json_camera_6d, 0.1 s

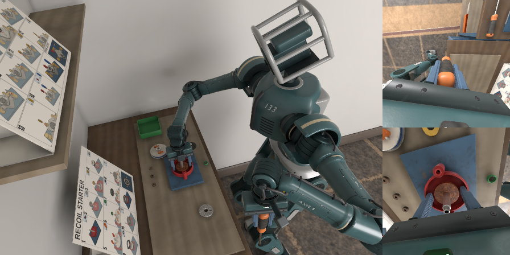R -44 177 1285, 9 74 67, 96 -23 13, 66. L 204 269 793, 12 76 64, -99 11 5, 29. Base. Camera 1030, -10 -74 -67
{"right": {"position": [-0.044, 0.177, 1.285], "rotation": [-0.248, -0.631, 0.735, 0.964, -0.234, 0.125], "gripper": 0.066}, "left": {"position": [0.204, 0.269, 0.793], "rotation": [0.035, 0.642, -0.766, -0.993, 0.110, 0.047], "gripper": 0.029}, "base": [0.000, 0.000, 0.000]}

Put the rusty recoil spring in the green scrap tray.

{"right": {"position": [-0.044, 0.177, 1.285], "rotation": [-0.249, -0.631, 0.735, 0.964, -0.233, 0.126], "gripper": 0.050}, "left": {"position": [0.204, 0.269, 0.792], "rotation": [0.035, 0.642, -0.766, -0.993, 0.110, 0.047], "gripper": 0.001}, "base": [0.000, 0.000, 0.000]}
